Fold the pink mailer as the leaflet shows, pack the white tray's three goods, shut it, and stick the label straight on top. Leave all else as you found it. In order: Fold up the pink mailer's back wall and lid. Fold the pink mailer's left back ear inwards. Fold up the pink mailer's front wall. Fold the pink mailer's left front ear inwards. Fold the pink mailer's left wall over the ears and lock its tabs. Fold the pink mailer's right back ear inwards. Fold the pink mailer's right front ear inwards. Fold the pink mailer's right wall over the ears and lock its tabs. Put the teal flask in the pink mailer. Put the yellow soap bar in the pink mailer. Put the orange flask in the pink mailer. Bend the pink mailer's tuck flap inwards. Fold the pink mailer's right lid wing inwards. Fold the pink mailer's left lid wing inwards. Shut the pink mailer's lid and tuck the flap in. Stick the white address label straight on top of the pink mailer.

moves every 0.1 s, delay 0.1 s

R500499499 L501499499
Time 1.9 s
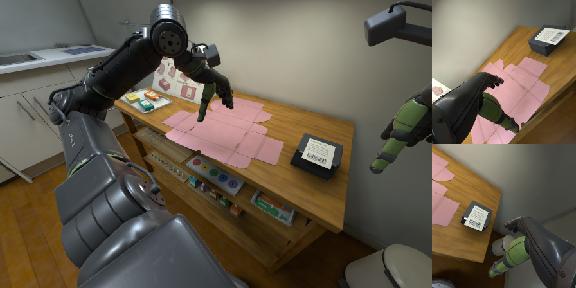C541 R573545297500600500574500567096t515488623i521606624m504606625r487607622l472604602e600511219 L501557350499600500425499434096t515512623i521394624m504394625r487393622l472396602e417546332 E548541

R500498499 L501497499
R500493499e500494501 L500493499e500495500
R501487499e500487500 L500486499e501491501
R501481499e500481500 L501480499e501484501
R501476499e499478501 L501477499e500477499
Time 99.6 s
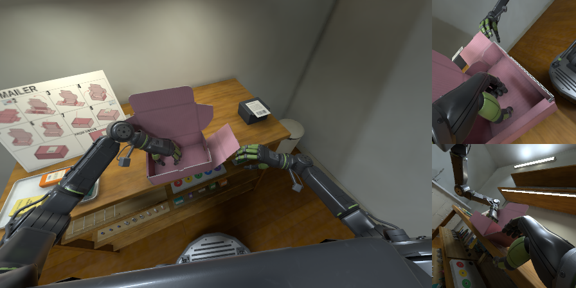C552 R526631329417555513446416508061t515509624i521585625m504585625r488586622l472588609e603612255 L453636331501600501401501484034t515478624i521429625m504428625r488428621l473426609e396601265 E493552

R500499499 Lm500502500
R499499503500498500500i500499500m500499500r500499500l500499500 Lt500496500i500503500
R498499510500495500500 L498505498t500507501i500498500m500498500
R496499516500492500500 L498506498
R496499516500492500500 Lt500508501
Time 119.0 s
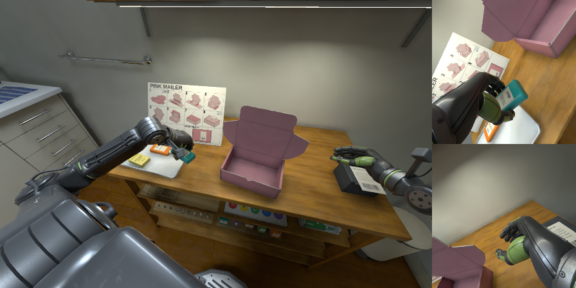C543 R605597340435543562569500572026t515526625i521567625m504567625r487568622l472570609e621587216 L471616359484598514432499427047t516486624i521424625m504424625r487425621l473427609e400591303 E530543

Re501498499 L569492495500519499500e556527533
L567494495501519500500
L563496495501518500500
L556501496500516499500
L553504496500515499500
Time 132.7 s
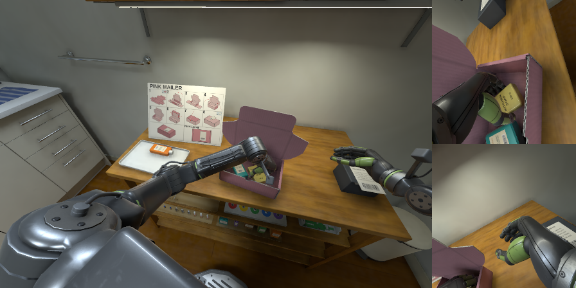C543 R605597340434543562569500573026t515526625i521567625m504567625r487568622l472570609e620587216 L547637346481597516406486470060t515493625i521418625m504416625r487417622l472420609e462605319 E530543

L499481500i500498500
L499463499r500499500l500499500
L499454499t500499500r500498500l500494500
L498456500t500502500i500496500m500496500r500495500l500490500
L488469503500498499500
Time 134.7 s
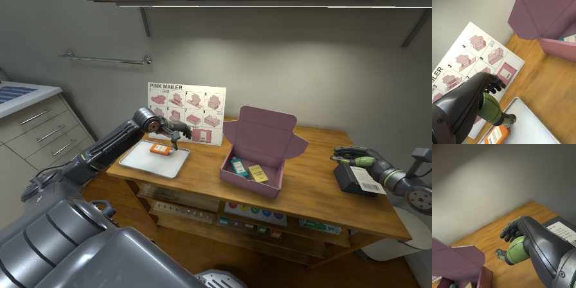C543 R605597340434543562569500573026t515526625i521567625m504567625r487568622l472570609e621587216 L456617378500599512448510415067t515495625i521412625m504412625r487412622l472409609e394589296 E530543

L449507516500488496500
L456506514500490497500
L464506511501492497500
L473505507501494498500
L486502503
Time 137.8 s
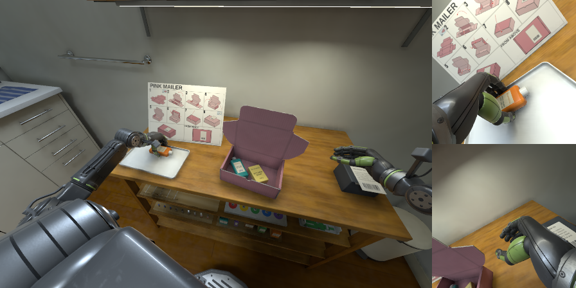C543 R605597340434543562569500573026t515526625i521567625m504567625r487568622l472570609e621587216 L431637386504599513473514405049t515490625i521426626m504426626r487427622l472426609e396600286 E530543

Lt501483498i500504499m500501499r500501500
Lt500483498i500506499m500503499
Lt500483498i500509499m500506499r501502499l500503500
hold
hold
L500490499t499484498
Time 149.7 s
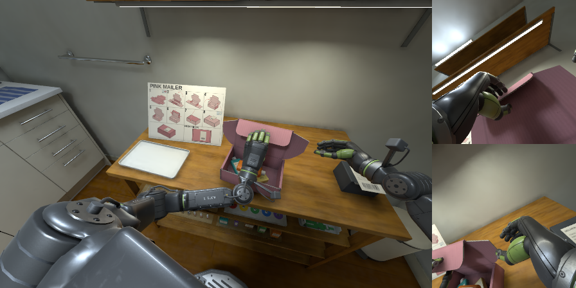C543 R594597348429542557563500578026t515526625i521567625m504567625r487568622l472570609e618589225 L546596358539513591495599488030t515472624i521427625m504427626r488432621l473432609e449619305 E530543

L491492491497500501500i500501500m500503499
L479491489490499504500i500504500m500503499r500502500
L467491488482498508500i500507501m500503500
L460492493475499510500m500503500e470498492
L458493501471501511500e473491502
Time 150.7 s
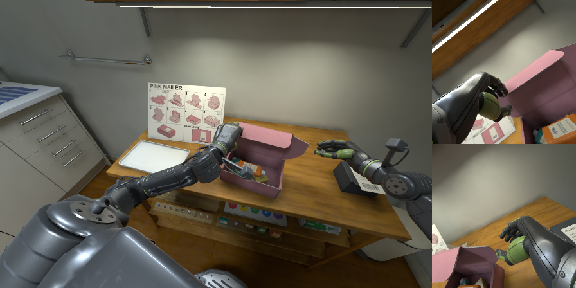C543 R594597348429542557563500578026t515526625i521567625m504567625r487568622l472570609e618589225 L517593355529576558469565431027t515474624i521433625m504430625r488432622l473431609e428609310 E530543

L469502513468506505500i500501500e491483512
L471501513471505500500i500499501m500502500e487483508
L474501516474503493500
L479501522476501484500
L484502529479497476500
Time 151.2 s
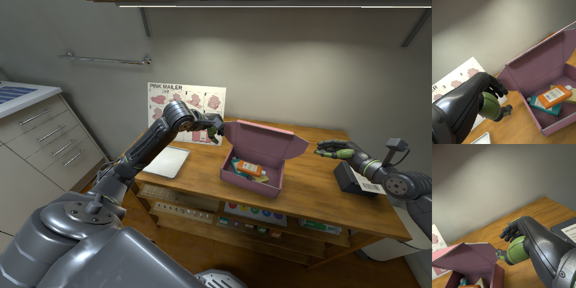C543 R594597347429542557563500578026t515526625i521567625m504567625r487568622l472570609e618589225 L502595362528596507458519411026t515474624i521433626m504432626r488432622l473431609e421600314 E530543

L488503535481493471500
L491504538483491468500
L494504537485489467500
L497504533488488470500
L500504527491489474500
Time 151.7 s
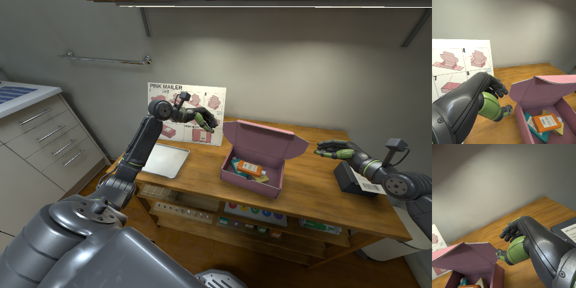C543 R594597347429542557563500578026t515526625i521567625m504567625r487568622l472570609e618589225 L497597381578561484477503403026t515474624i521433626m504433625r488432622l473431609e427610308 E530543

L502502518495492482500
L501500507498496492500
hold
L500499498
hold
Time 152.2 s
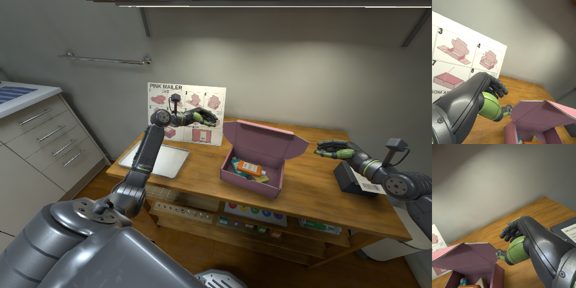C543 R594597347429542557563500578026t515526625i521567625m504567625r487568622l472570609e618589225 L498597388590542488487500401026t515474624i520433626m504433625r488432622l473431609e431613306 E530543

hold
hold
L502498498
hold
hold
hold
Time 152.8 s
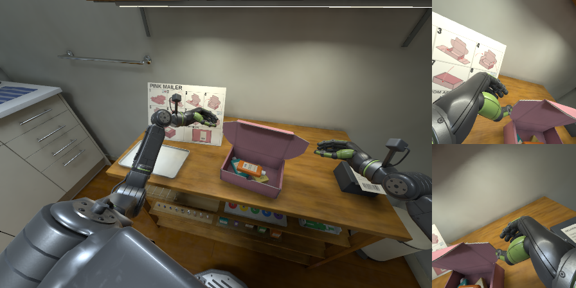C543 R594597347429542557563500578026t515526625i521567625m504567625r487568622l472570609e618589225 L498597388590542488487500401026t515474624i520433626m504433625r488432622l473431609e431613306 E530543

R495499500501500499500 L500499492503496500500e503509490
R489499502501501499500 L502500486506493500500
R483498503502501499500 L507500485505494500500
R481498504502502499500t500506500i500496500m500495500r500495500l501495500 L512499489t500496500i501506500m500505500r500506500l500505500
R480499505502502498500 L518499491
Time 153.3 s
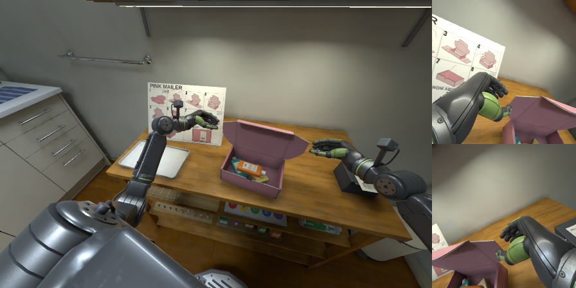C543 R588596349431542559564497577024t515528625i521566625m504566625r487567622l472568609e616592227 L501597384590543498495506400024t515473624i521434626m504434626r488434622l473432609e433618300 E530543

R479500506t500506500i500496500m500495500r500495500l500495500 L523499491t500496500i500507499m500506499r500506500l500505500
R482499504502501499500t500505500i500496500m500495500r500495500l500496500 L522499492t500496500i500507499m500506499r500506500l500505500
R487499502501501499500t500505500i500496500m500501500r500495500l500496500e494506505 L519499493t500496500m500505500r500506500l500505500
R493498500501501499500t500505500i500496500m500502500r500495500l500496500e498501503 L512498494t500496500i500505500m500504500r500506499l500505500
Ri500495500r500495500l500496500e499499502 Lt500496500i500505500m500504500r500506499l500505500
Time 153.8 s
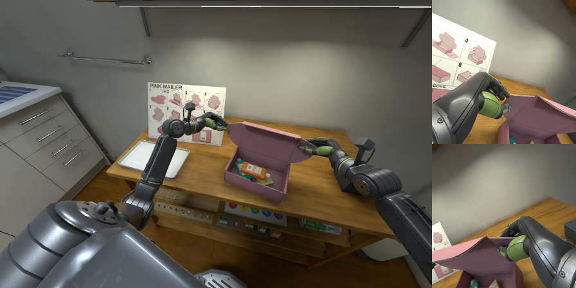C543 R580596351433542561565494575010t515536625i521560625m504562625r487559622l473561609e612596230 L511597380590543498495506400008t515466624i521444625m504442625r488444622l473440609e438620300 E530543

Rt500499500i500495500r500495500l500496500 Lt500496500i500505500m500505500r500505500l500505500
Ri500495500r500495500l500501500 L500500499t500496500i500505499m500504500l500505500
Ri500495500r500495500 Lt500496500m500504500
R499500499t500503499i500499500r501499500l500501500 L501499498500499500500t500496500i500503500m500503500
R498500497500504500500t501515495i499495497m500496498 L501499495500495500500t500495500
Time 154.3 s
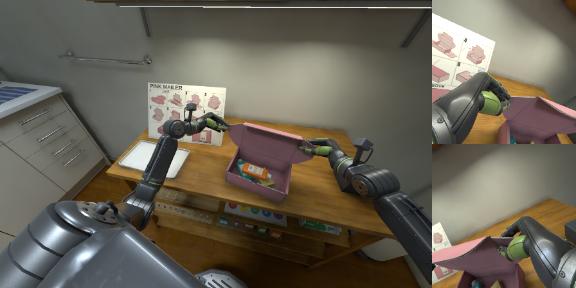C543 R580597351433542561566494575008t515535625i521553625m504563625r487553622l472560609e612596230 L510598380590543498496506400000t515461624i521448626m504449625r488449622l473447609e438620299 E530543

R496501495500510500500t503526489i499490494m500493497 L501500493501491500500t500496499i499503499
R493501492500515500500t504531485i499486493m501492497r500496498l500499500 L501501490501486500500t501485494i499510496m500504498
R492501491500519500500t504527487i499485493r501493497l501498500 L502501487500482500500t502478490i498514494m500506497
R491502490501522500500i499484493r501491496 L502501486500479500500t502483493i499512495m500505498
R490502490501524500500t503525488i500483492l501497499 L503502485501478500500t501493498i499507497m500502499e526515473
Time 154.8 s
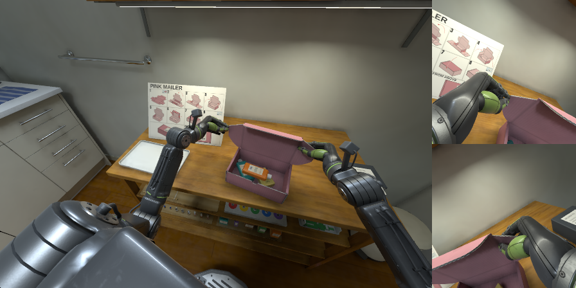C543 R578597349450543576582493557000t515542623i519553624m505556623r487557623l472561609e603606230 L510598377588542520519506402000t514455623i520448626m504451625r488449622l473447609e444626292 E530543

R488503491500524500500r501490496l501497499 L503503485500478500500t501500500i501505499m500501500r500504500l500504500e519511476
R487504491500523500500e462519514 L504502485500479500500e517507481
R487505492499521501500e473509515 L505502486500480500500i500506498e516505484
R487505493499520501500e477504516 L506502487500481500500m501501500e515503488
R486505493499519501500i503482492r502492496l499499500e472504517 L507502486500482500500e516502489
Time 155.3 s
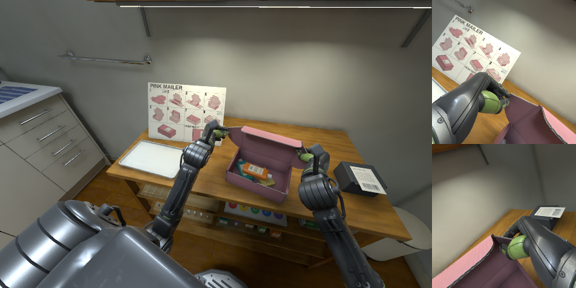C543 R575597345489541590598492515000t514542623i517554624m505556623r487556623l473558609e583618237 L510599372571542556559507420000t515456623i522443627m504451625r488453622l473451609e456631279 E530543

R484505493499518501500e468505516 L507503485500483500500t500488495i498515495m501504498e517502491
R482505494499515502500e470504515 L508503486500486500500t502477489i497523491m501507496e515501494
R481506497499511502500t503523488r501490495l500498500e475502513 L509503487499488500500t502476488i497525490m501508496e511500498
R481506498499509501500e480499512 L510504487499491499500t500490495i499521492m500505497e508499499
R485507498498510501500e485497513 L506503489500493500500t500495497i502516495m499503499e504500499
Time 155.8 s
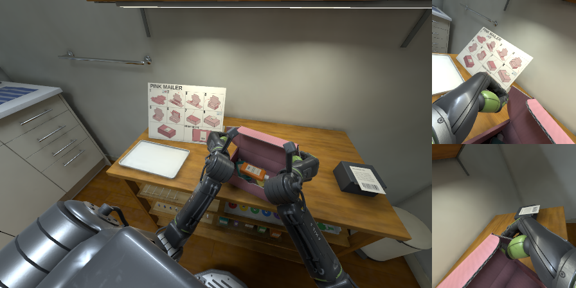C543 R569598342513540591599493489000t517543623i521554625m505557623r488556622l472557609e570620244 L512601366554542573578506438000t516450621i519443627m505452625r488453622l473451609e463631276 E530543

R486507499499510502500e489494514 L506503488501500499500t499502499i502509497m499496500r499494500l498495501e491501501
R486507500501511503500e491492516 L506503487501507498500t498516501i500495499m500490501r499487501l498488501e475501506
R486507501502511503500e491491516 L505503487502514498500t498525502i501486500m499480502r499477502l499480500e461499508
R487508502503510502500t500523489i499482492r501492496l501498500e491491515 L505503487503518498500t498524502i501485500m500485501r500484500l501483500e456498504
R490508501503508501500e495493510 L503504488504518498500t499513501i500490500m500488500r501491499l501491499
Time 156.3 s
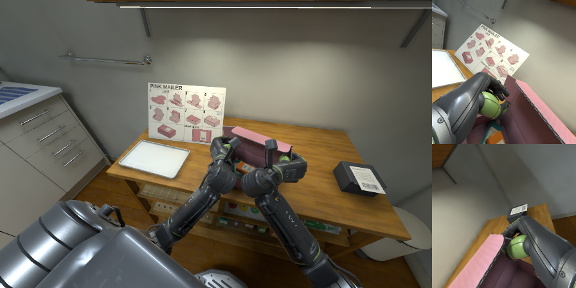C543 R563599342530536589595497469000t517543623i519554625m505556623r488556622l472557609e566615252 L516602359566538565568506427023t514473623i522433627m504436626r487433623l471432610e449631278 E530543

R493509498504505501500e498497505 L500505490506517498500t500504501l501496499
R494513495505502499500i503479490r501493497l500499500e506500499 L496507492509514498500
R495516493505499498500e511502494 L494510492510512498500
R496518492504498498500e508506489 L494511492508508497500
R497518493503498498500t497522489i499481491m499497498l500499499e501510486 L496511493505505496500t501499500i500501499
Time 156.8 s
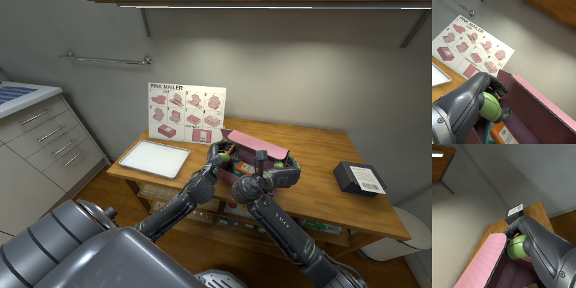C543 R561601339534525591594498465000t519542623i522554625m505556623r488555622l473555609e568615253 L515605354581528552550516415032t514477624i521430626m504431625r487431622l472428609e431628275 E530543

R498519493502498498500i498482492r500494497e498511485 L497511493504503496500
R499520493500498498500t500526486i499484492m500498499r500496498e497511484 L497510494503502497500
R500520494499499498500e496511485 L498508495501502498500
R500518494499499499500e496510487 L497505495500501498500
R500514495 L488502493
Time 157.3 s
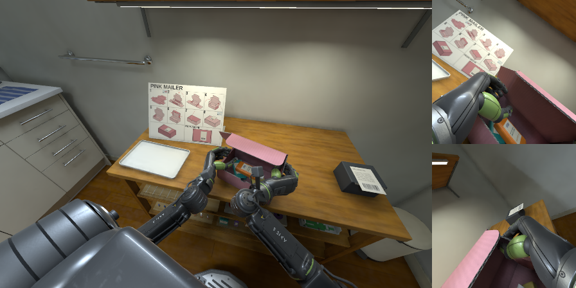C543 R560606336533517593594494467000t524543623i517555624m504556622r488554621l473554608e568619246 L513610350585520549546517413030t515476624i521431625m504431625r487431622l472428609e426627265 E530543

L478498494500501501500t500507501i500493500m500493500r500493500l500493500
L468491508499504509500t500510501i500490500m500490500r500490500l500491500e457476517
L465484526497508519500l500492500e445460547
L474477533496512527500t500504500l500496500e447444568
L487474531496514531500e460434574
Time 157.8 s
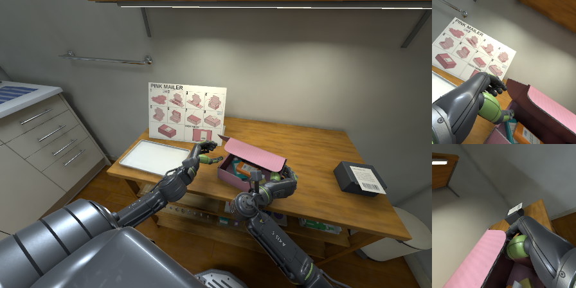C543 R560608335533518593594494468000t523543622i517555624m504556623r488554621l473554608e568621244 L499606355584536541535522409049t515485625i521421625m504421625r487421622l472419609e409617271 E530543

L497474524496513530500e475432569
L503477517496511526500e488438557
L506479513496510523500
L506480512496509522500
L506480511497509522500
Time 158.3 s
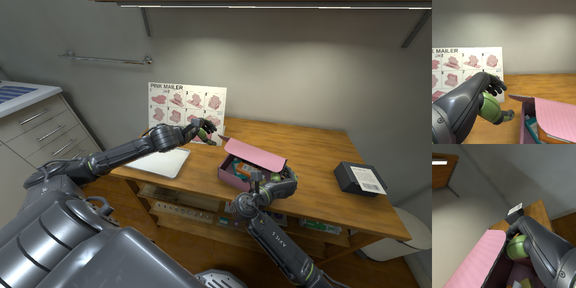C543 R560608334533518593595494468000t523543622i517555624m504556623r488554621l473554608e568621244 L498596365562576520501525403050t515485625i521421625m504421625r487421622l472418609e398585304 E530543

L508481509497509523500
L517483498496510525500
L528486485495511527500
L543488472495512528500
Rt497524487i503483493 L558489461496513527500e587488540
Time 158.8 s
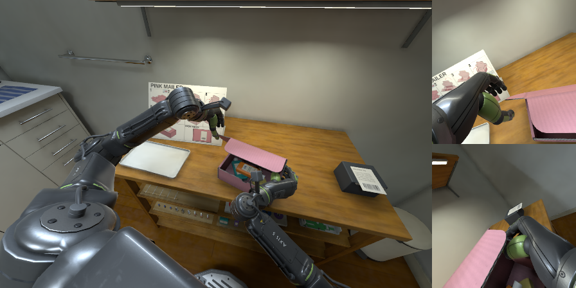C543 R560608334533518593594494468000t523543622i517555624m504556623r488554621l473554608e568621244 L506589362524597505474511404050t515485625i521421625m504421625r487421622l472418609e417581323 E530543

L562492460498510520500e578475530
L555498469499504510500e555471518
R501503500 L545503478e537473510
L535506484500500500500e528480505
Rt494525488i496482492 L523506490e516485503
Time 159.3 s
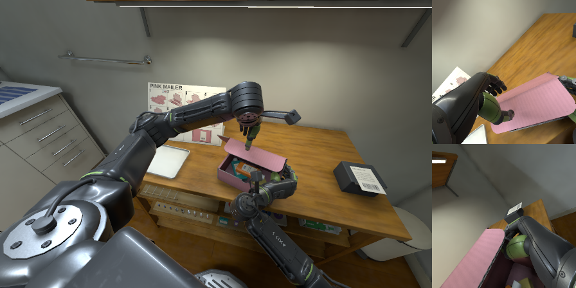C543 R559608334533518593594494468000t526543622i523555625m504556622r488554621l473554608e567621244 L532588346500600500461500408050t515485625i521421625m504421625r487421622l472418609e451569337 E530543

L511503495500500500500e508494501
Le502499500
Ri503483493
hold
hold
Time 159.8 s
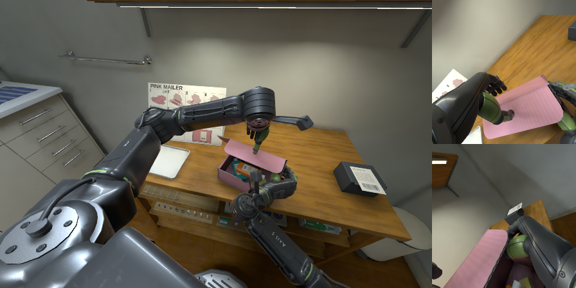C543 R559608334533518593594494468000t523544622i518556625m504556623r488554621l473554608e567621244 L537590344500600500461500408050t515485625i521421625m504421625r487421622l472418609e457566338 E530543

Ri501481492m500497499
hold
Ri497480491
Rt494526487i491479490r500498499
L498498499500500499500t500493500i500505500m500505500r500505500l500505500
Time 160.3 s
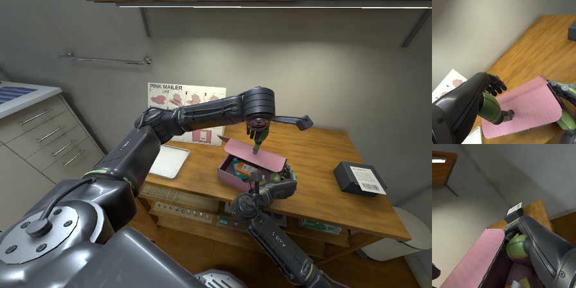C543 R559608334533518593594494468000t525543623i522555625m504555622r488554621l473554608e567621243 L537590344500600500461500408050t515485625i521421625m504421625r487421622l472418609e456566338 E530543

Ri500481492m500498499 L492491503500500498500
L484483508499500496500i500505500m500505500r500506500l500505500
Rt499525487i501482492 L476481514499500493500t500499500i500501500m500501500l500504500
Ri504484493 L470485517499499490500t501493499i499504500m500502500
L462491521499499487500t500499500i500503500m500503500
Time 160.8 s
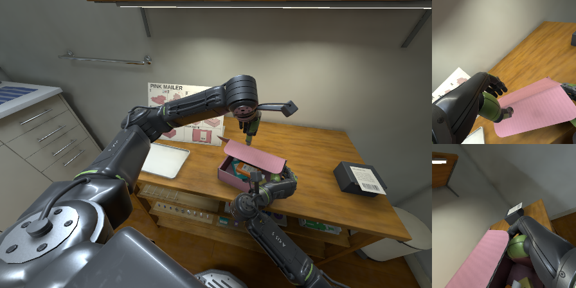C543 R559608335533518593594494468000t522543623i516555625m504556623r488554621l473554608e567621244 L529584349508600499461502408038t515479625i521426625m504426625r487427622l472425609e448565338 E530543

Ri502482492 L457494525499499485500t500494499i500504500
Ri498480490 L453496529498499483500t500502500i500501500
R501501500i497479490 L451498530498499481500t500502500i500499500
R501499501498502503500i496478489 L453499529498499478500i500499500
R502497503496504507500i498479490e494494513 L459501528498499476500
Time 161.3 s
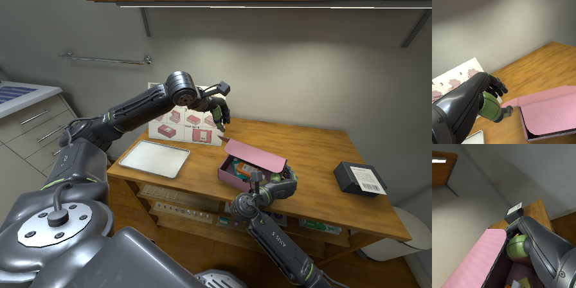C543 R560608334533519593594494467000t525543623i520556625m504556623r488554621l473554608e568621243 L506582363538593496465510407033t515477624i521429625m504429625r487428622l472426609e414568325 E530543

R503495506494506509500i501481492e496489520 L465509529498499473500
R504494507492507510500e496486523 L471517530497499471500
R505495507492506509500i502482492l500501500e496486521 L480519526498498474500
R505497506493504507500i504484493e498487516 L490518520499497479500
R505498505493503507500i502482492e499488514 L498518514499498483500
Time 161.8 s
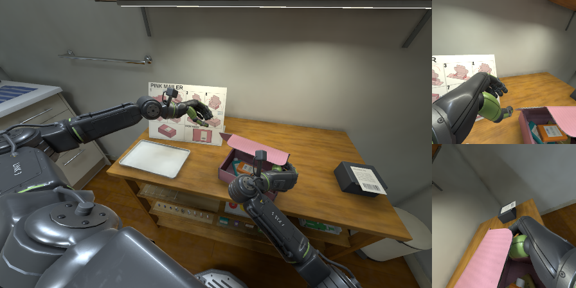C543 R561605337538533586591503458000t523544623i519556625m504556623r487554621l473555608e566615252 L493588378576565492474519406033t515477624i521429625m504429625r487428622l472426609e394561308 E530543

R505496506493504507500i499480491 L502519512499499484500
R506494508491504508500e484492513 L507522511498499484500
R506494509489504509500e477494511 L507520509498499487500
R506496508490503508500e477494510 L504510504500499493500
R506498505492502506500e482495508 L502501500
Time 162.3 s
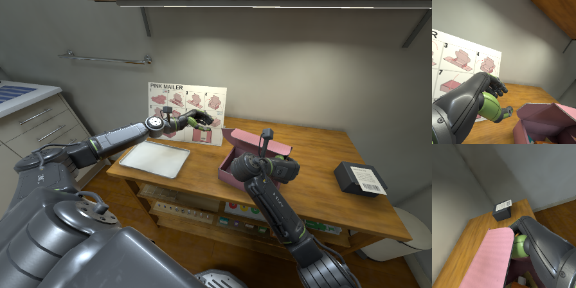C543 R563603341538552576587508451000t523543623i520555625m504556623r488555621l473555608e559610259 L494598384591541493482523404033t515477624i521429625m504429625r487428622l472426609e398578307 E530543

R504500502495501504500
R503501500498501502500
hold
hold
hold
Rt500525487i500481491
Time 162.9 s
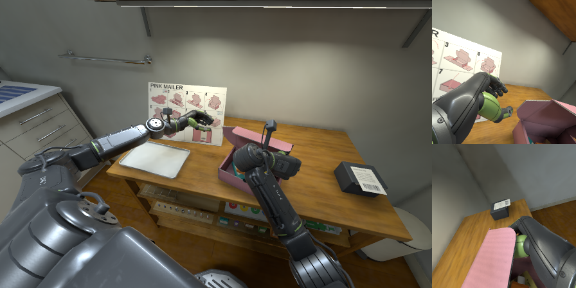C543 R563602342537556574586508450000t523543623i520555625m504556623r487555621l473555608e556609261 L494598384591541493482523404033t515477624i521429625m504429625r487428622l472426609e397578307 E530543

Le502507499
L502498498e504516496
R502502499i498479490 L502499498e505520495
Le507522495
L502499498500501500500e509525494
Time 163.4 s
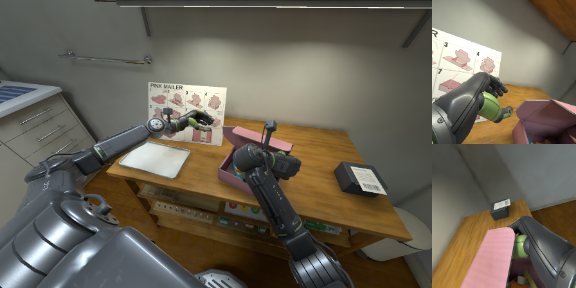C543 R563602342537556574586508450000t524543623i521555625m504556623r487555621l473555608e556609261 L494598384591541493482523404033t515477624i521429625m504429625r487428622l472426609e399585305 E530543

Le512528493
L502499499e515530493
L502498499e519532493
Le523533492
L502499498e526532493
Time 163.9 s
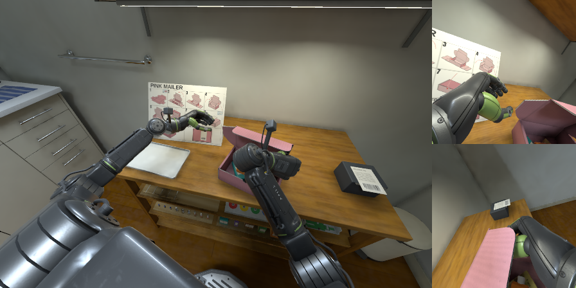C543 R563602342537556574586508450000t524543623i521555625m504556623r487555621l473555608e556609261 L494598384591542493482523404033t515477624i521429625m504429625r487428622l472426609e408601302 E530543

Le519521496
hold
L500498499500500499500
hold
hold
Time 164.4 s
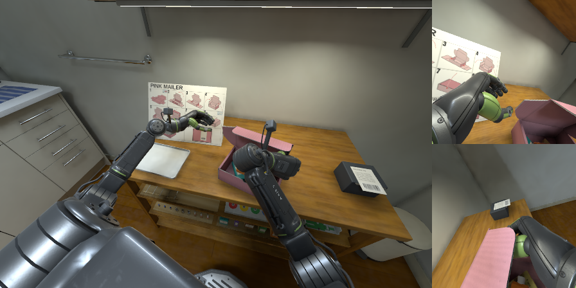C543 R563602342537556574586508450000t524543623i521555625m504556623r487555621l473555608e556609261 L494598384591541493482523404033t515477624i521429625m504429625r487428622l472426609e413606300 E530543

L506499494503501500500
L511499488506502500500
L516500485505502499500
L520499486503501499500
L524499486
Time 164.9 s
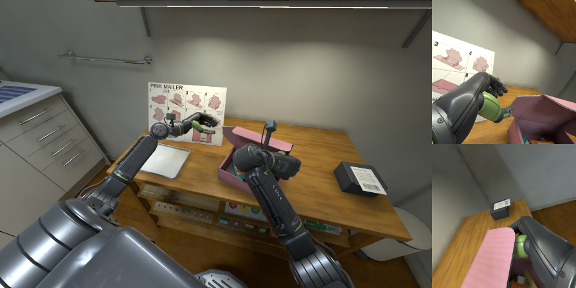C543 R563602342537556574586508450000t524543623i521555625m504556623r488555621l473555608e556609261 L500598379591540494481529406033t515477624i521429625m504429625r487428622l472426609e414609298 E530543

L524498487501500500500t500495500i500505500m500505500r500506500l500505500
L520499489
L515499491i500505500m500505500r500506499l500505500
L509498495t500496500i500505500m500505500r500506500l500505500
Li500505500m500505500r500503500l500505500
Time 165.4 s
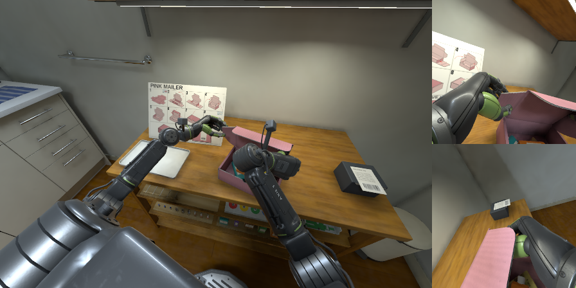C543 R563602342537556574586508450000t524543623i521555625m504556623r487555621l473555608e556609261 L509598374591540494481530407023t515472624i521434625m504434625r487434622l472432609e416611298 E530543

Lt500496500i500505500m500505500r500499500l500505500
Lt500496500i500505500m500505500l500505500
Lt500496500i500506500m500501500l500505500
Lt500496500i500506500l500506500
Lt500496500i500501499l500506500
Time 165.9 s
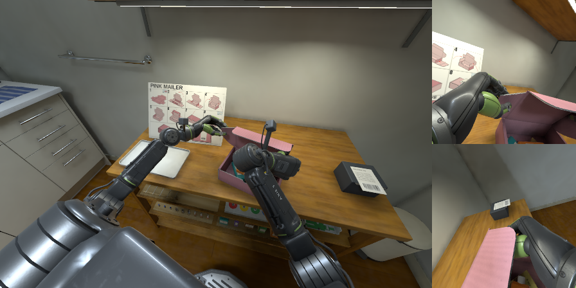C543 R563602342538556574586508450000t524543623i521555625m504556623r487555621l473555608e556609261 L509598374591540494481530407011t515467624i521442626m504440626r487434622l472440609e417611298 E530543

Lt500496500l500506500
Lt500496500
Ri499480490m501497498r501496499 L501500498500499500500t499496500
L501500496499495501500t499496500i500499500
Ri500481491 L501500493498489501500t500496500
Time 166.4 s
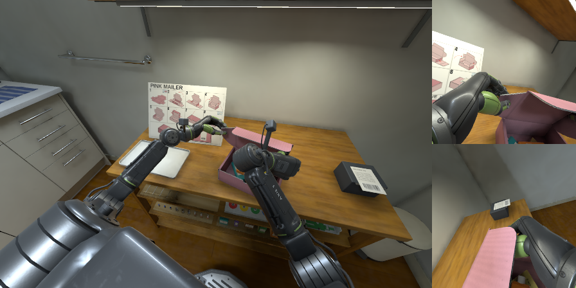C543 R563602342538556574586508450000t523543623i518555625m505556622r488555622l473555608e556609261 L509599374591541497484529406005t515460624i521441625m504439626r487434622l472447609e417611297 E530543

R503502500i502484493m500498499 L502500491497484500500t501497498i500502499m500502499r500501500l500497500
R503502500 L502501489496481500500t502488495i499507498m500505498r500502499
L502502489496478500500t503479490i499513496m500508497r500504499
R503501501i500480491 L503502490495476500500t503474486i499515494m501509496r500504499
L503502490495477499500m501509496
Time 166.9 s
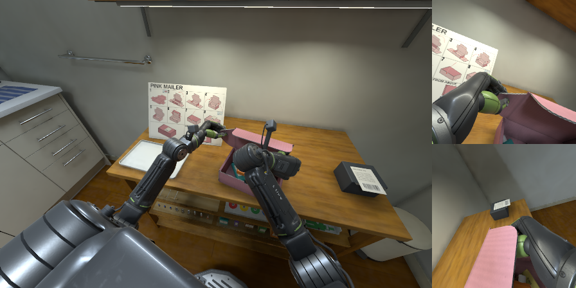C543 R563602342538556574586508450000t524543623i521556625m505556622r488554622l473555608e556609261 L509599371588541524515523404000t515455623i521443625m504440625r487435621l472444609e429623286 E530543

R503501501t500524487i501482492 L504502490496479499500t504476487m501510496r501505499e552517471
R503501501i504485494 L504502491496481498500r501506498e540510476
Ri502483493 L505502492496483497500e532506482
R502500502t500525487i497479489 L506502492496485496500e527503485
L507502492497486496500e523502486
